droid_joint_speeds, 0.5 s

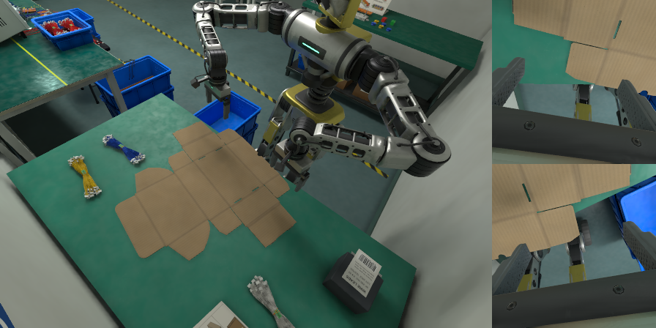R joints 80 51 -90 120 81 -86 70, 372 -178 151, 0 0 -100, -1 -100 0, 110. L joints 81 59 -91 119 82 -85 59, 377 228 151, 0 0 -100, -1 -100 0, 110. Torso joints 442. Base. Camera 806 457 787, -44 -43 -79, -78 62 9

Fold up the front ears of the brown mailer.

[-0.39, 0.00, -0.19, -0.20, -0.43, 0.36, -0.11, 0.68, -0.41, 0.01, -0.17, -0.19, -0.42, 0.40, -0.05, 0.77, 0.000, 0.000, 0.000, 0.000]
